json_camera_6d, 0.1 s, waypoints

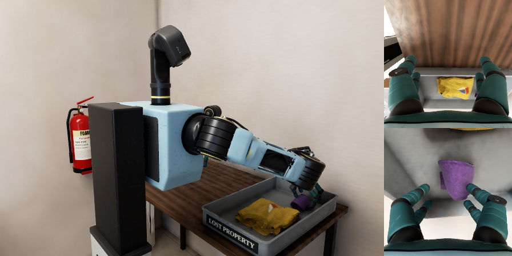R 496 294 1127, 30 85 44, -59 -21 78, 66, tips 19 -41 131, 19 41 131, -19 40 131, -19 -41 131. L 96 149 1206, 2 99 16, 77 -12 63, 112, tips 18 66 131, 19 -66 131, -19 -66 131, -19 66 131. Base. Camera 562, 0 -98 -18
{"right": {"position": [0.496, 0.294, 1.127], "rotation": [-0.753, 0.493, -0.436, -0.588, -0.206, 0.782], "gripper": 0.066, "thumb": [0.019, -0.041, 0.131], "index": [0.019, 0.041, 0.131], "middle": [-0.019, 0.040, 0.131], "ring": [-0.019, -0.041, 0.131]}, "left": {"position": [0.096, 0.149, 1.206], "rotation": [-0.643, -0.107, 0.758, 0.766, -0.117, 0.632], "gripper": 0.112, "thumb": [0.018, 0.066, 0.131], "index": [0.019, -0.066, 0.131], "middle": [-0.019, -0.066, 0.131], "ring": [-0.019, 0.066, 0.131]}, "base": [0.000, 0.000, 0.000]}

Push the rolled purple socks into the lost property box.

{"right": {"position": [0.494, 0.276, 1.124], "rotation": [-0.753, 0.487, -0.443, -0.588, -0.194, 0.785], "gripper": 0.065, "thumb": [0.019, -0.041, 0.131], "index": [0.019, 0.041, 0.131], "middle": [-0.019, 0.041, 0.131], "ring": [-0.019, -0.042, 0.131]}, "left": {"position": [0.095, 0.149, 1.206], "rotation": [-0.643, -0.107, 0.758, 0.766, -0.118, 0.632], "gripper": 0.112, "thumb": [0.018, 0.066, 0.131], "index": [0.019, -0.066, 0.131], "middle": [-0.019, -0.066, 0.131], "ring": [-0.019, 0.066, 0.131]}, "base": [0.000, -0.001, 0.000]}
